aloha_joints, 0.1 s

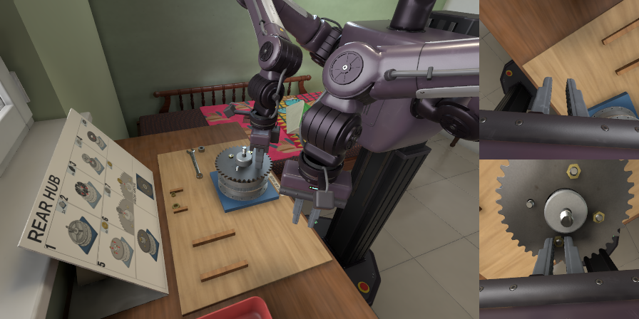R joints 124 15 -115 114 -62 23 38, 389 -20 130, 0 0 -100, -50 -86 0, 14. L joints 142 47 -133 125 -70 26 33, 399 217 168, 0 0 -100, 80 -60 0, 19. Torso joints 665. Base. Camera 633 459 552, -28 -74 -61, -94 34 2
[2.471, 0.820, -2.323, 2.182, -1.216, 0.447, 0.570, 0.17, 2.160, 0.260, -2.011, 1.993, -1.090, 0.407, 0.663, 0.13, 0.665, 0.000, 0.000, 0.000]

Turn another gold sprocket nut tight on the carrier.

[2.473, 0.820, -2.322, 2.183, -1.217, 0.448, 0.570, 0.17, 2.102, 0.274, -1.955, 1.974, -1.159, 0.380, 1.116, 0.06, 0.665, 0.000, 0.000, 0.000]
